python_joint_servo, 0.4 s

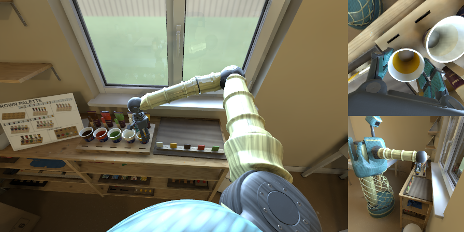R joints 96 51 70 113 88 74 -29, 672 -218 91, -1 1 -100, 100 0 -1, 71. Torso joints 666. Base. Head -37 42. Camera 117 -50 741, 60 -44 -67, -60 -80 0
arm.servo_j([1.672, 0.898, 1.215, 1.973, 1.532, 1.288, -0.508])
arm.gripper.move(0.071)
torso.move(0.666)
base.move(0.000, 0.000, 0.000)
head.move(-0.639, 0.732)

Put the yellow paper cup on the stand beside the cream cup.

arm.servo_j([1.672, 0.899, 1.215, 1.973, 1.532, 1.287, -0.507])
arm.gripper.move(0.084)
